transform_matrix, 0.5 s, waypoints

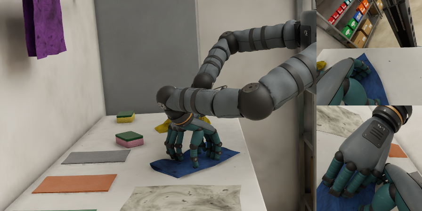R 455 9 16, -4 6 -100, 69 73 1, 64, tips 15 7 124, 21 86 125, 4 86 125, -12 87 122, -28 89 109. L 406 72 16, -1 -1 -100, 69 73 -1, 64, tips 15 -7 124, 21 -86 125, 4 -86 125, -13 -86 122, -27 -88 109. Camera 379 1201 401, 13 -97 -19, -99 -11 -8
right matrix: -0.727 0.685 -0.044 0.455 0.683 0.728 0.060 0.009 0.073 0.014 -0.997 0.016; gripper: 0.064; thumb: 0.015 0.007 0.124; index: 0.021 0.086 0.125; middle: 0.004 0.086 0.125; ring: -0.012 0.087 0.122; little: -0.028 0.089 0.109
left matrix: -0.728 0.685 -0.012 0.406 0.685 0.728 -0.007 0.072 0.004 -0.014 -1.000 0.016; gripper: 0.064; thumb: 0.015 -0.007 0.124; index: 0.021 -0.086 0.125; middle: 0.004 -0.086 0.125; ring: -0.013 -0.086 0.122; little: -0.027 -0.088 0.109

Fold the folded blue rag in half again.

right matrix: -0.727 0.685 -0.046 0.454 0.683 0.728 0.059 0.009 0.074 0.012 -0.997 0.008
left matrix: -0.728 0.685 -0.013 0.405 0.685 0.728 -0.008 0.071 0.004 -0.015 -1.000 0.010; gripper: 0.063; thumb: 0.015 -0.008 0.124; middle: 0.005 -0.086 0.125; little: -0.027 -0.090 0.109
